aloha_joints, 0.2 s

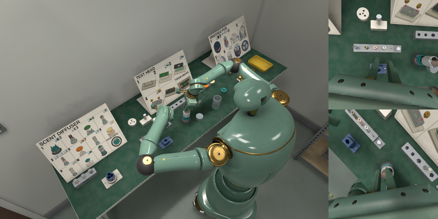R joints 107 10 -90 98 -118 90 3, 460 71 996, 14 25 -96, 86 -51 0, 14. L joints 124 66 -108 128 -122 87 26, 465 263 1004, 34 -7 -94, -21 -98 0, 24. Torso joints 276. Base. Camera -145 656 2090, 50 -35 -79, -63 -78 -6
[2.169, 1.148, -1.894, 2.235, -2.121, 1.527, 0.449, 0.22, 1.870, 0.176, -1.577, 1.717, -2.052, 1.567, 0.057, 0.13, 0.276, 0.000, 0.000, 0.000]

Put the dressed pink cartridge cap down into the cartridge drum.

[2.168, 1.147, -1.894, 2.233, -2.121, 1.526, 0.449, 0.22, 1.863, 0.174, -1.583, 1.713, -2.051, 1.567, 0.055, 0.07, 0.276, 0.000, 0.000, 0.000]
